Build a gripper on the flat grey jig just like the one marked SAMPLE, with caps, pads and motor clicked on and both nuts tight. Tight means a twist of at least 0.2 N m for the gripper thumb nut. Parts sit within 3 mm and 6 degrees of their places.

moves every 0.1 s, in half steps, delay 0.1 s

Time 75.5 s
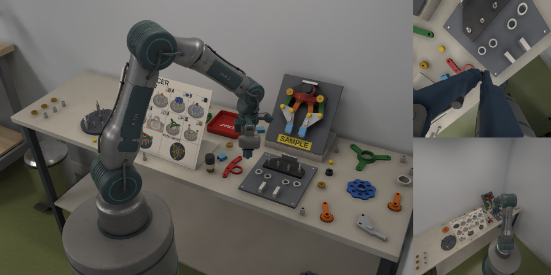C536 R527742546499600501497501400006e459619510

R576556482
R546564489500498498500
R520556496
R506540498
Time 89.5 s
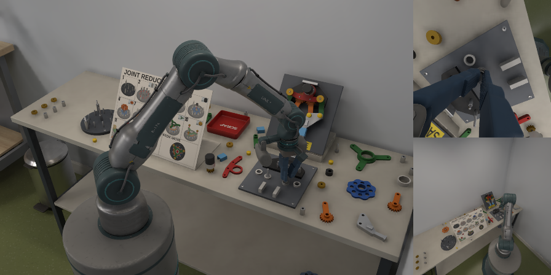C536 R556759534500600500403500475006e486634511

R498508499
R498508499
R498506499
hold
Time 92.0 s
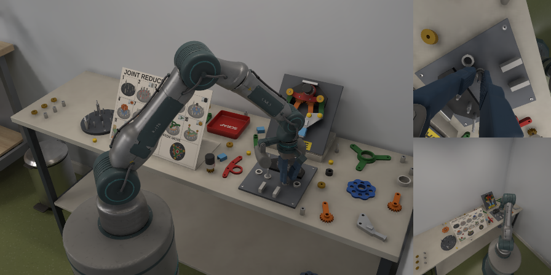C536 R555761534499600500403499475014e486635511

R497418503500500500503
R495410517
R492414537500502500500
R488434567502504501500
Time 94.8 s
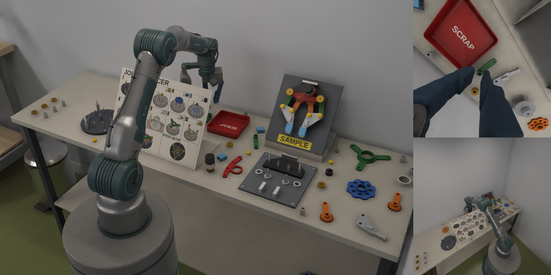C536 R491745640500600504400500494017e454642557

hold
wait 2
R502498496
R502496494
R502496494
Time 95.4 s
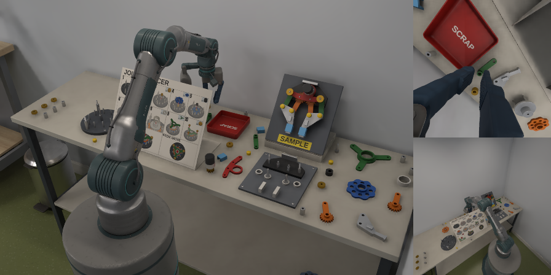C536 R491745640500600505400500494017e454642557

hold
hold
hold
B500502500
B498510500
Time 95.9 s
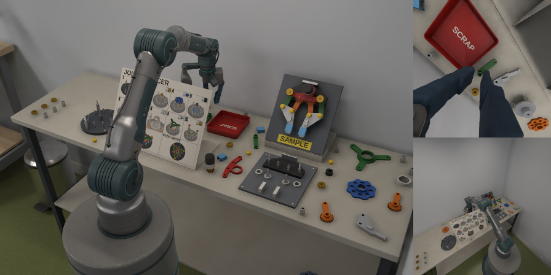C536 R492745639500600505400500494017e455642557

B496522500
B493535500
B491546500
B490556500
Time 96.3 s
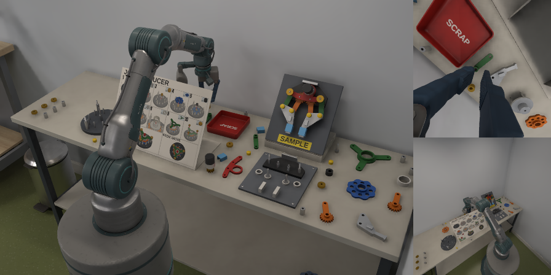C536 R485745643500600505400500494017e448641561

B489562500
B488566500
B488567500
B488566500
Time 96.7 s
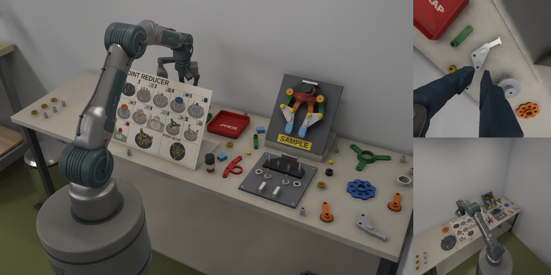C536 R464745656500600505400500494017e426642574

B489562500
B490555500
B491546500
B493535500
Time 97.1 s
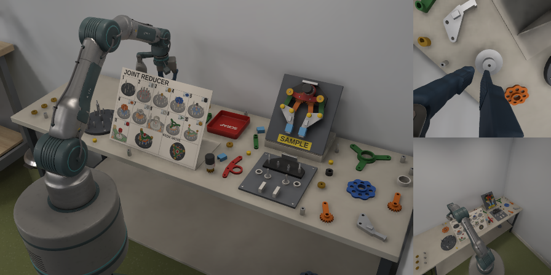C536 R441745670500600505400500494017e405642588

B496523500
hold
hold
hold
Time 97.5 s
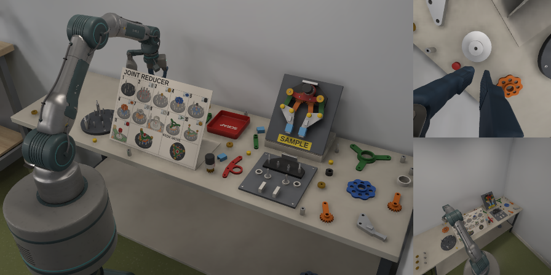C536 R432745676500600505400500494017e396642593

hold
hold
hold
hold
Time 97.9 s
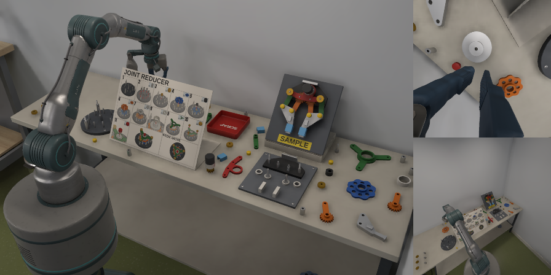C536 R433745675500600505400500494017e396642593

R491496509
R482496525500502500500
R471498546
R463498560502504500500
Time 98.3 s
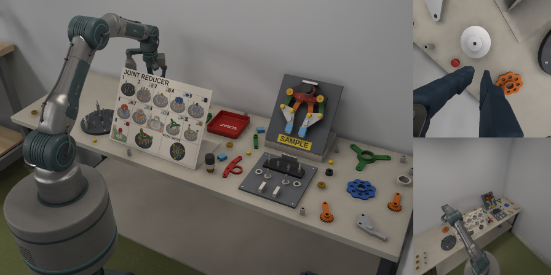C536 R430745679500600505400500495017e395643595

R450498578502504500500
R444496590502504500500
R441502594502504500500
R445508588504506500500
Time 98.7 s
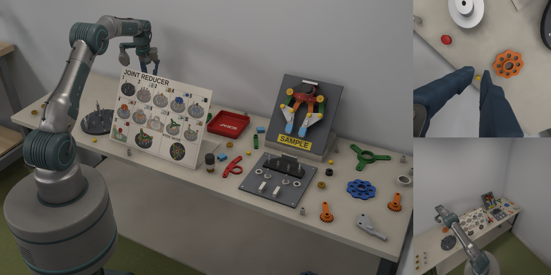C536 R420745696500600505400500498017e392652604

R455518571
R466528552
R482530528502502500500
R492526512
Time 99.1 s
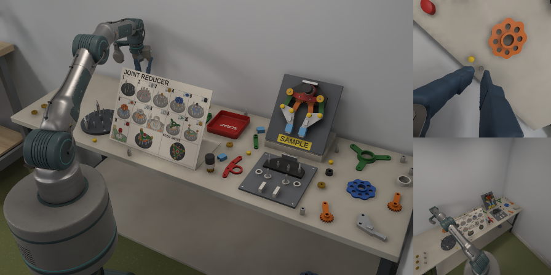C536 R411751711501600505400500501017e387669616

R500512500
hold
R500496496
hold
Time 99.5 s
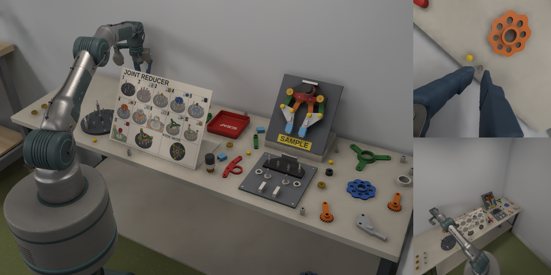C536 R411752711501600506400500501017e387670616

hold
R500498496
R500504498
R500512504
R500522506
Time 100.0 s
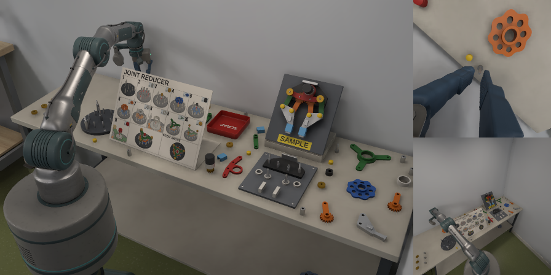C536 R411753711501600506400500501017e387670616

R500526502
R500528498
R500530496
R500530496
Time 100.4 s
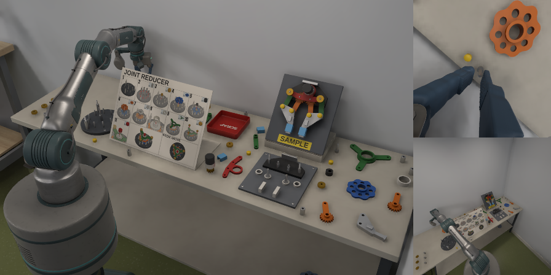C536 R411759713501600506400500501017e388673618

R502522496
R502510496
hold
hold
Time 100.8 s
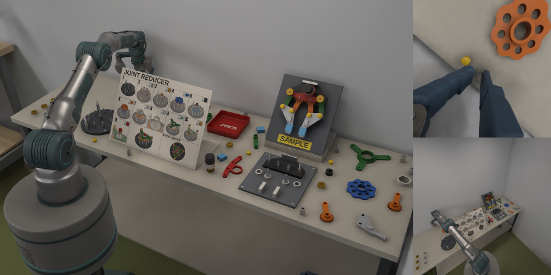C536 R411764712500600506400500501017e388675619

R500496498
R500496498500500502483
hold
hold
hold
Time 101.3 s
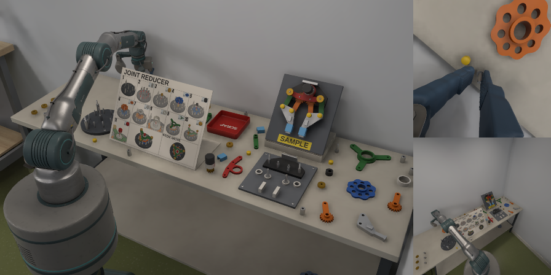C536 R412764713500600506400500501017e388676619

hold
R500498496
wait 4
R498498496
hold
hold
R500498496
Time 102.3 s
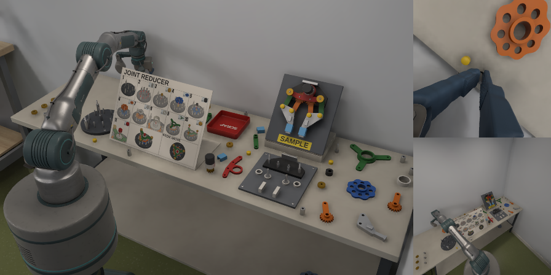C536 R411764712500600506400500501006e388676619

hold
R500496496
R500484496
R500466494
R502440492502496498500
R502426484500494500500
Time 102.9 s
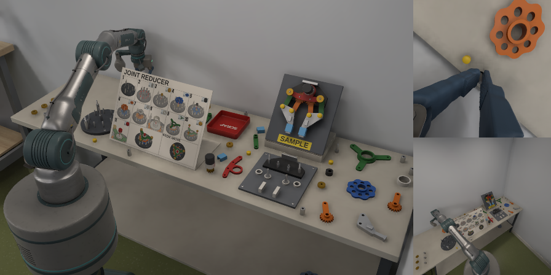C536 R411760712500600506400500501006e388674618

R504426470500486500500
R509438454500478500500
R513456434500468500500
R515476419498460500500
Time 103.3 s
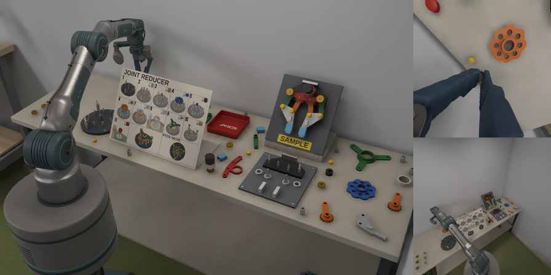C536 R413747706499600507401500489006e388663613

R517492418498460500500
R513496425498464500500
R510498442498472499500
R507496460500480500500
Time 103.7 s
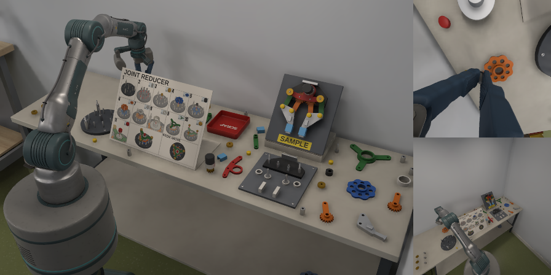C536 R416745690498600506407500462006e389648602

R504496480
hold
hold
R499498497
